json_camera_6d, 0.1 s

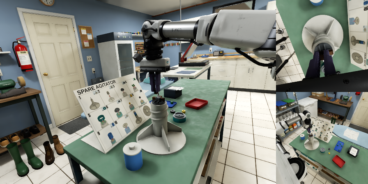R 72 -13 562, 8 95 29, -81 -10 58, 10. Base. Camera 403, -9 -95 -29
{"arm": {"position": [0.072, -0.013, 0.562], "rotation": [-0.580, 0.280, -0.765, -0.811, -0.102, 0.577], "gripper": 0.010}, "base": [0.000, 0.000, 0.000]}

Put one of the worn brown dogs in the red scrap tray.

{"arm": {"position": [0.085, -0.045, 0.568], "rotation": [-0.610, 0.276, -0.743, -0.788, -0.112, 0.606], "gripper": 0.007}, "base": [0.000, 0.000, 0.000]}
